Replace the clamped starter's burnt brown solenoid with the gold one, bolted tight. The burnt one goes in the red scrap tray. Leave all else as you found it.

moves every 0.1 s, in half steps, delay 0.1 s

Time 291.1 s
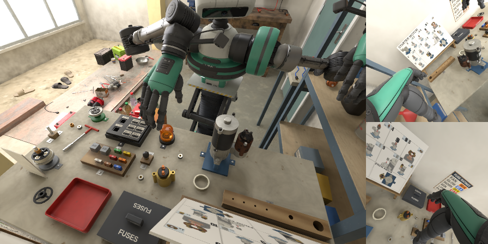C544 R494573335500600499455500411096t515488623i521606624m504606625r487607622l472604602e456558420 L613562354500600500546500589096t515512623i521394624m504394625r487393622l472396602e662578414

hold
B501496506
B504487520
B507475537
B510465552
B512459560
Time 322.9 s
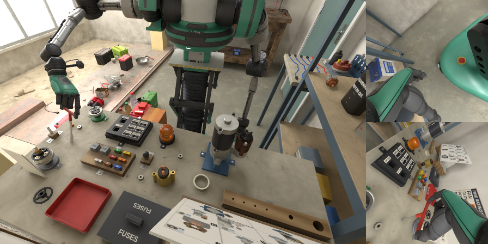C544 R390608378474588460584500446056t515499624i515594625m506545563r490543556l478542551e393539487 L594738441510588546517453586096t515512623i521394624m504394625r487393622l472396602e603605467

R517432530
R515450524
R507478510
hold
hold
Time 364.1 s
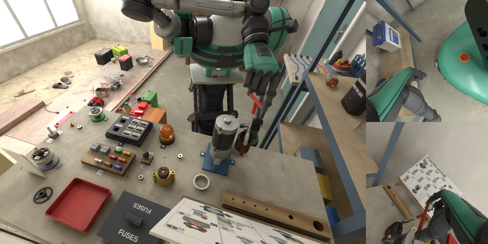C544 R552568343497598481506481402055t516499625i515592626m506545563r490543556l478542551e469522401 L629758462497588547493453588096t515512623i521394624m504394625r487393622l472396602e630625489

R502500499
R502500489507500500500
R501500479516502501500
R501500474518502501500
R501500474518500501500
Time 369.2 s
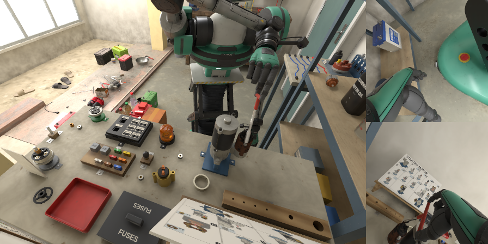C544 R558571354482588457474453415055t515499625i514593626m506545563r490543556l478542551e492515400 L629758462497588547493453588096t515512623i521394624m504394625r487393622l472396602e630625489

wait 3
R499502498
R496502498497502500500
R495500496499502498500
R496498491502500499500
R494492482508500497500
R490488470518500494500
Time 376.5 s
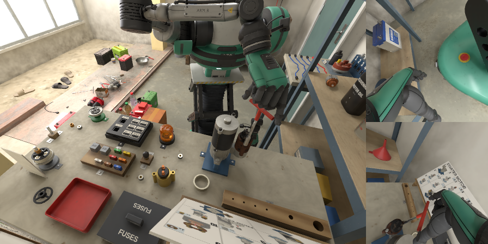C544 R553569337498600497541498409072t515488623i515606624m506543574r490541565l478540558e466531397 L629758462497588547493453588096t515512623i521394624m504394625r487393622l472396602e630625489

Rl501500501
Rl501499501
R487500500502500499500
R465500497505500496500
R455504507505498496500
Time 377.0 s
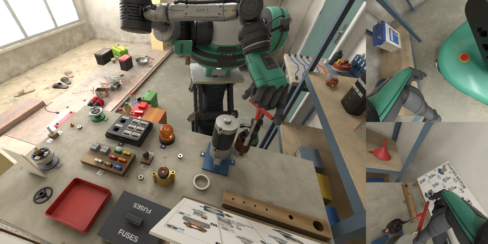C544 R551570337498600497541498409072t515488623i515606624m506543574r490540566l479539560e464532398 L629758462497588547493453588096t515512623i521394624m504394625r487393622l472396602e630625489

R462508526
R497508542502502499500
R549504548502510499500
R568502556501512502500e543470490
R545502569501514502500e524470502
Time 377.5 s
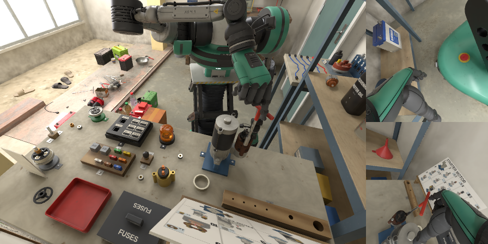C544 R551571346501600499538499407072t515488623i515606624m506543574r490540566l479539560e463530399 L629758462497588547493453588096t515512623i521394624m504394625r487393622l472396602e630625489

R501500567500514500500e491482514
R461498555500514500500e465492524
R442498526502514499500e457504525
R438500492502512499500e461512522
R455500461501512502500e482510509
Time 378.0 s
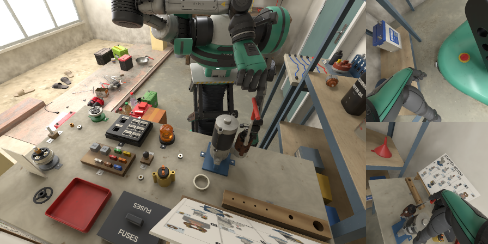C544 R546571358501600499525499403072t515488623i515606624m506543574r490540566l479539560e456529405 L629758462497588547493453588096t515512623i521394624m504394625r487393622l472396602e630625489

R483498438501514502500i500499500e511500492
R518500434501514502500
R550498447500514500500
R569500475500514500500
R576500510499514498500i500502499
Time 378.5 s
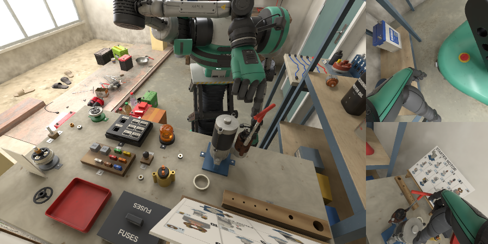C544 R549571344500600500513500401071t515488623i515604624m506543574r490540566l479539560e467528398 L629758462497588547493453588096t515512623i521394624m504394625r487393622l472396602e630625489

R561500541499514498500
R534498565500514500500i500502500e528474504
R499498568500514500500e498476514
R467500555500512500500e472488519
R445500527500512500500i500498500e457498520
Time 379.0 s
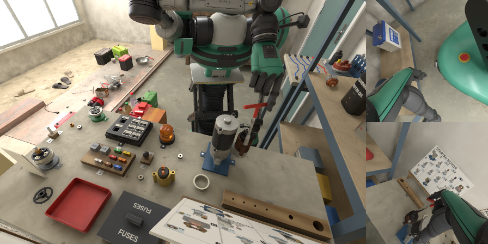C544 R558571357500600499499499400073t515488623i515608623m506543574r490540566l479539560e471523399 L629758462497588547493453588096t515512623i521394624m504394625r487393622l472396602e630625489

R437500493500514500500i500498500
R453498461500514500500i500498500
R480500437503514500500i500498501
R514500432501514502500
R547500442500514500500
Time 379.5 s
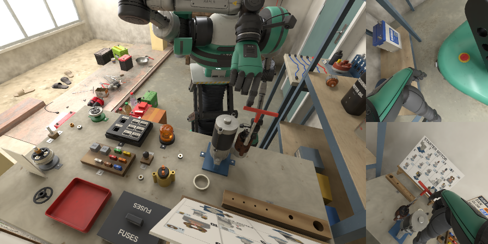C544 R547571349501600500487500401071t515488623i515603624m506543574r490540566l479539560e469525399 L629758462497588547493453588096t515512623i521394624m504394625r487393622l472396602e630625489

R568500471500514500500e581488478
R575498506500514500500i500499500
R563498537497514500500i500498500
R537498559497514500500
R502500566500512500500i500497501
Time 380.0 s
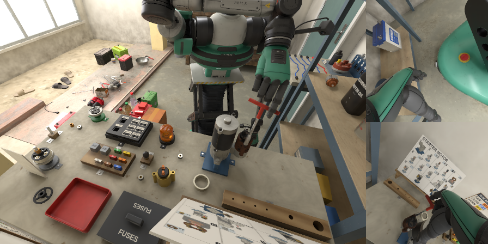C544 R563571349500600499474499404070t515488623i515602624m506543574r490540566l479539560e487522396 L629758462497588547493453588096t515512623i521394624m504394625r487393622l472396602e630625489

R467500555502512499500i500497501
R446500528502514499500i500496501e456490515
R440498493500514500500i500496501
R451498462501514502500i500500501
R474500437501514502500i500502500
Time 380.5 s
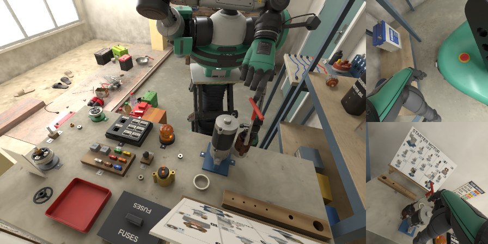C544 R553571356501600499462499408068t515488623i515597626m506543574r490540566l479539560e478521398 L629758462497588547493453588096t515512623i521394624m504394625r487393622l472396602e630625489

R508500431501514502500
R543500440500514500500
R566500465500514500500i500502499
R574500499500514500500e586498495
R564500532499514498500e566490505
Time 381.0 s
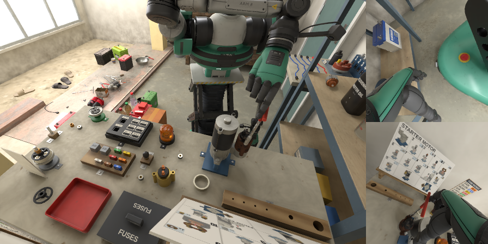C544 R561571342500600500450500413069t515488623i515600625m506543574r490540566l479539560e495523394 L629758462497588547493453588096t515512623i521394624m504394625r487393622l472396602e630625489

R538498557497512500500
R504498562499512498500i500498500
R471500555500514500500i500497501
R446500528500514500500
R436498496502514499500i500497501e455492507
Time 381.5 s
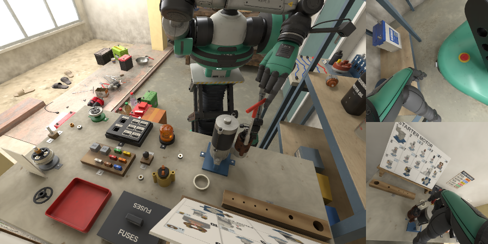C544 R564571355500600499439499420069t515488623i515599625m506543574r490540566l479539560e494520396 L629758462497588547493453588096t515512623i521394624m504394625r487393622l472396602e630625489

R447498463503514500500e476486511
R472498436501514502500e506492505
R507498430500514500500i500499500e542506493
R540500437500514500500
R561500461498512501500i501500500
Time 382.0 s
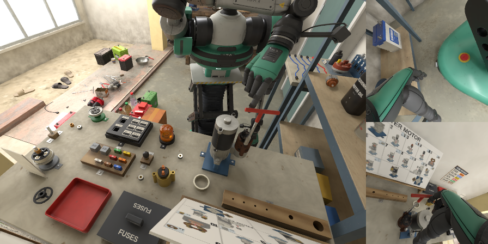C544 R557570343501600500429500429067t515488623i515596626m506543574r490540566l479539560e499520396 L629758462497588547493453588096t515512623i521394624m504394625r487393622l472396602e630625489

R572502493498512501500e582528496
R563500527500514500500e561532494
R540500553499514498500e530524493
R505500559499514498500
R471500555500514500500e467482503
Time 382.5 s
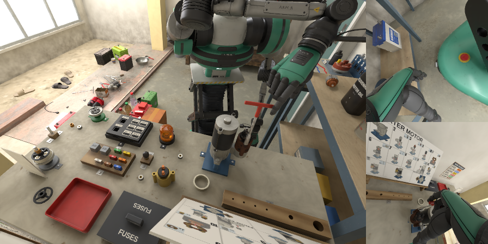C544 R571571347500600499421500439067t515488623i516596626m506543574r490540566l479539560e511526394 L629758462497588547493453588096t515512623i521394624m504394625r487393622l472396602e630625489

R447498530500514500500i499499500e454464512
R436498498500514500500e456462515
R443500465503514500500i499499500e476472515
R466498438503514500500e508492507
R499498426500514500500e541524491
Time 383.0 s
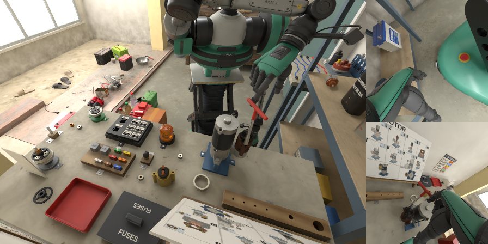C544 R558570347500600499414500450067t515488623i515595626m506543574r490540566l479539560e505519397 L629758462497588547493453588096t515512623i521394624m504394625r487393622l472396602e630625489

R535498431500514500500e574554484
R557500457500514500500e594564489
R570502490498512501500e599552508
R563502523498512501500i500504500e577524522
R540500553497514500500i500509498e531486521
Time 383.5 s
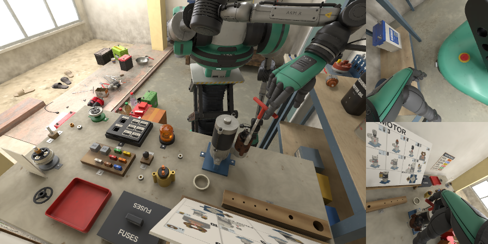C544 R570570336500600500408500461067t515488623i515595626m506543574r490540566l479539560e527531397 L629758461497588547493453588096t515512623i521394624m504394625r487393622l472396602e630625489

R516498551499512498500i500509498e501472514
R502498526e496486505
R503492498i500503499e514502505
R514482479e546512518
R502478476
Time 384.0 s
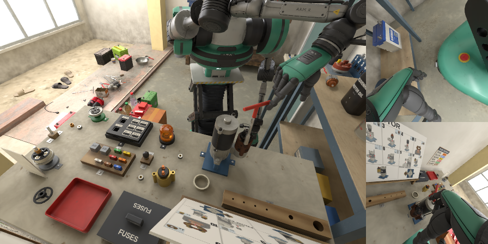C544 R574569343500600500406500467071t515488623i515605624m506543574r490540566l479539560e531529401 L629758462497588547493453588096t515512623i521394624m504394625r487393622l472396602e630625489

R465486484
R449492489e439482476
R466496495
hold
hold
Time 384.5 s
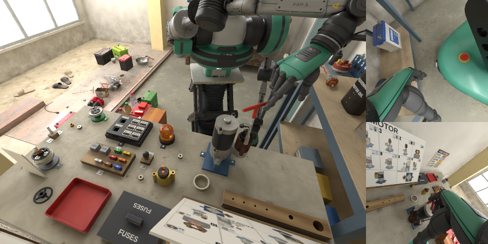C544 R568566339501600500406500467071t515488623i515603625m506543574r490540566l479539560e524527398 L629758462497588547493453588096t515512623i521394624m504394625r487393622l472396602e630625489

hold
R500500500
hold
R496500498
hold
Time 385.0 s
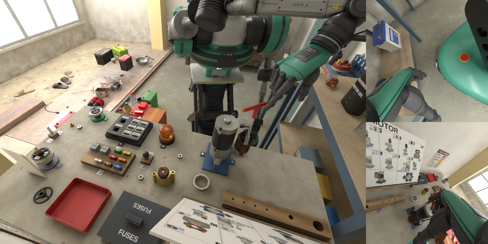C544 R568567339500600500406500467071t515488623i515603625m506543574r490540566l479539560e524527398 L629758462497588547493453588096t515512623i521394624m504394625r487393622l472396602e630625489

hold
hold
hold
R469498496
R438496492
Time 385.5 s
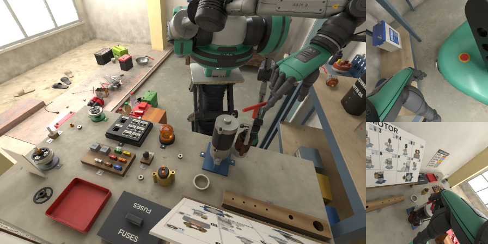C544 R568567339500600500406500467071t515488623i515603625m506543574r490540566l479539560e521526398 L629758462497588547493453588096t515512623i521394624m504394625r487393622l472396602e630625489

R424494490
R429496489
R457498493
hold
hold
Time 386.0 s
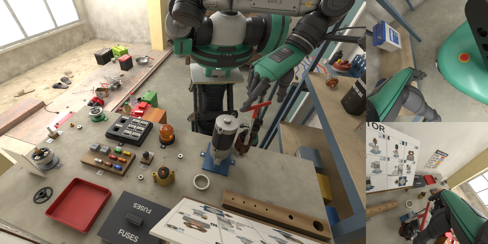C544 R552566337501600500406501467071t515488623i515603625m506543574r490540566l479539560e507523395 L629758462497588547493453588096t515512623i521394624m504394625r487393622l472396602e630625489

hold
hold
hold
hold
hold
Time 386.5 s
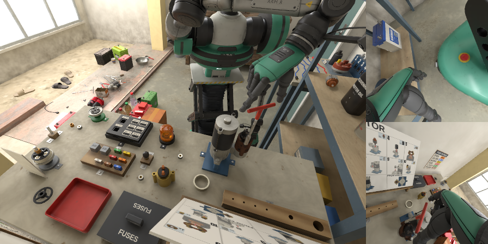C544 R552566337500600500406500467071t515488623i515603625m506543574r490540566l479539560e507523395 L629758462497588547493453588096t515512623i521394624m504394625r487393622l472396602e630625489

hold
hold
hold
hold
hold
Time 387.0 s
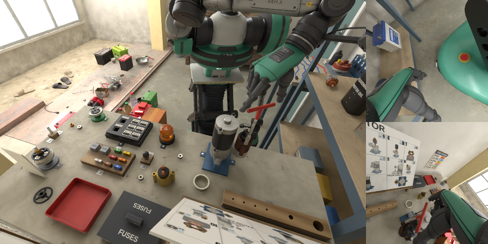C544 R552566337500600500406500467071t515488623i515603625m506543574r490540566l479539560e507523395 L629758462497588547493453588096t515512623i521394624m504394625r487393622l472396602e630625489

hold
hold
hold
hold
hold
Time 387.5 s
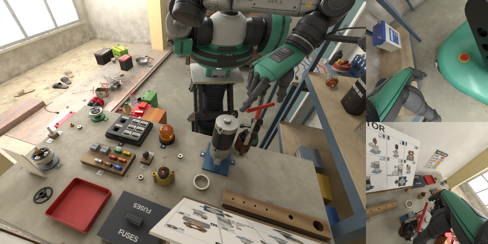C544 R552566337500600500406500467071t515488623i515603625m506543574r490540566l479539560e507523395 L629758462497588547493453588096t515512623i521394624m504394625r487393622l472396602e630625489

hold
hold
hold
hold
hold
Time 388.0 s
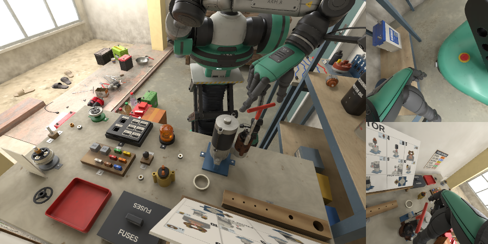C544 R552566337500600500406500467071t515488623i515603625m506543574r490540566l479539560e507523395 L629758462497588547493453588096t515512623i521394624m504394625r487393622l472396602e630625489

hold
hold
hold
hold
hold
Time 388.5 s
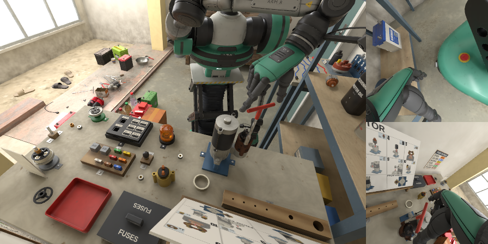C544 R552566337500600500406500467071t515488623i515603625m506543574r490540566l479539560e507523395 L629758462497588547493453588096t515512623i521394624m504394625r487393622l472396602e630625489

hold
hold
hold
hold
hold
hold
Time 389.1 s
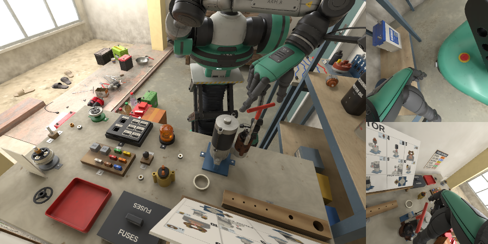C544 R552566337500600500406500467071t515488623i515603625m506543574r490540566l479539560e507523395 L629758462497588547493453588096t515512623i521394624m504394625r487393622l472396602e630625489

R503510500498496501500
R504518499500494503500
hold
hold
R501500502
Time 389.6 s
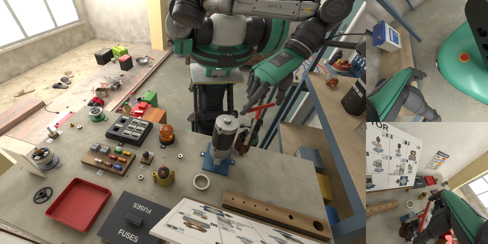C544 R553568337499600500407499464071t515488623i515603625m506543574r490540566l479539560e507524395 L629758462497588547493453588096t515512623i521394624m504394625r487393622l472396602e630625489

hold
hold
Rt500507502i500498501
Rt500512502i500492501
Rt500515501i500488501
Rt500511500i500488500
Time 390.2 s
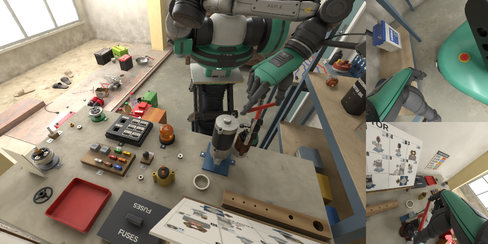C544 R553568337499600500407499464059t515496625i515597626m506543574r490540566l479539560e507524395 L629758462497588547493453588096t515512623i521394624m504394625r487393622l472396602e630625489

Rt500501501i500498501
Rt500512502i500487502m500500498r500501498l500501498
Rt501525502i501476502m500500497r500500497l501500497
Rt501530500i501471500m500500497r500500497l501500497
Ri502471500m500500497r500500497l501500497
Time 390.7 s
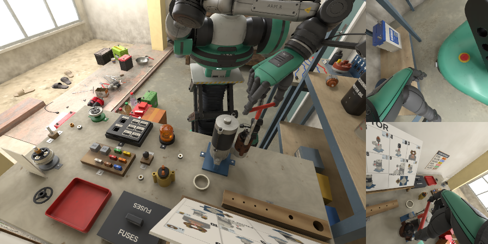C544 R553568337499600500407499464055t515499625i515594626m506544572r490540564l479539558e507524395 L629758462497588547493453588096t515512623i521394624m504394625r487393622l472396602e630625489

Rm500500497r500500497
Rm500500497r500500497l500500498
Rm500500497r500500497l500500498
hold
Rm500500497r500501497l500501498
hold
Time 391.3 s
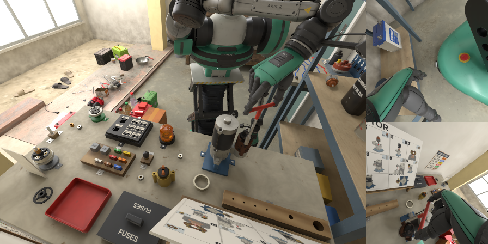C544 R553568337499600500407499464054t515500625i515594626m506544567r490540559l479540554e507524395 L629758462497588547493453588096t515512623i521394624m504394625r487393622l472396602e630625489

Rm500500497l500501498
hold
Rm500501498r499501499l500501499
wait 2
Rt502528500m500501500r500502499
hold
R502498499
hold
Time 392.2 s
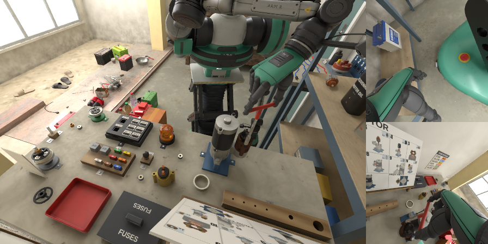C544 R553568337499600500407499464055t515500625i515594626m506545563r490543556l478541551e508524395 L629758462497588547493453588096t515512623i521394624m504394625r487393622l472396602e630625489

hold
hold
R500496503
R500492503
R500488500
R500486500
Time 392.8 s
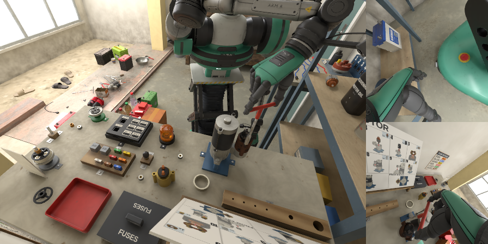C544 R553567337499600500407499464055t515500625i515594626m506545563r490543556l478541551e508523395 L629758462497588547493453588096t515512623i521394624m504394625r487393622l472396602e630625489

R501488502
R500492500
hold
hold
hold
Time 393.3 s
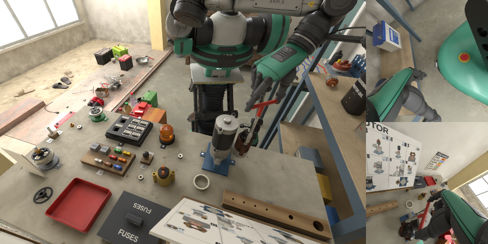C544 R553566337499600500407499464055t515500625i515594626m506545563r490543556l478541551e508523395 L629758462497588547493453588096t515512623i521394624m504394625r487393622l472396602e630625489

R498470501
R500440503e514476519
R500426503e523468527
R498430501500498500500e523470527
R488442501498490501500
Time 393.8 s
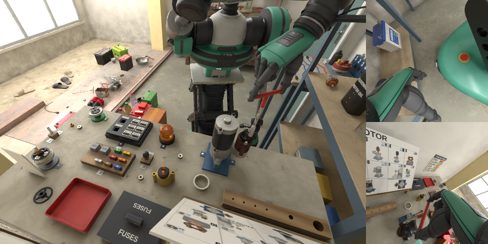C544 R553554337499600500407499464055t515500625i515594626m506545563r490543556l478541551e512518400 L629758462497588547493453588096t515512623i521394624m504394625r487393622l472396602e630625489

R477454503498478504500
R458472501499466506500
R447486500499456506500
R441494502499450506500
R441498505499448508500
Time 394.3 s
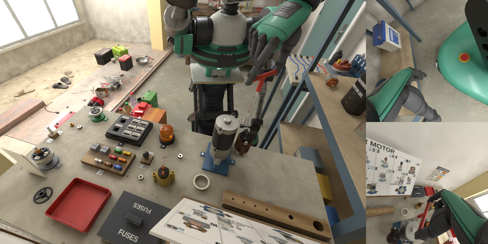C544 R544546337496600498421496439055t515500625i515594626m506545563r490543556l478541551e494511403 L629758462497588547493453588096t515512623i521394624m504394625r487393622l472396602e630625489

R442498506499448508500e400492523
R442498503499448508500e401500528
R441498505499448508500e402510526
R440498503499448508500e401526522
R440498503499448506500
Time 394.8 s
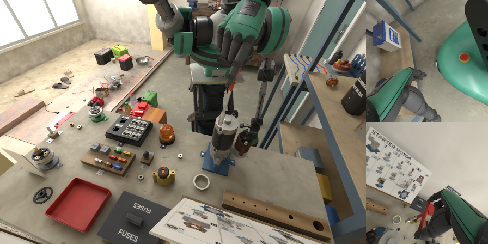C544 R528545338490599494459490409055t515500625i515594626m506545563r490543556l478541551e467512409 L629758462497588547493453588096t515512623i521394624m504394625r487393622l472396602e630625489

R438500502500448507500
R440498503499448508500
R440498503499448508500
R440498503499448508500
R440498503499448508500
